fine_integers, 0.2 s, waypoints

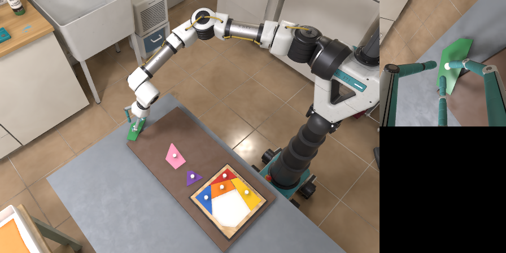R 577 -638 63, 21 -33 -92, -26 89 -38, 29, tips 0 -21 199, 18 10 200, -18 11 200. Base. Camera 881 90 1233, -36 -38 -85, -73 69 0
57668,-63779,6316,-4456,29003,-5479,2864,0,-2059,19924,1778,1043,19976,-1808,1060,19953,0,0,0

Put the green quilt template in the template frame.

57582,-64178,5453,-4456,29005,-5475,2855,0,-1995,19922,1791,1041,19970,-1780,1055,19948,-3,16,0
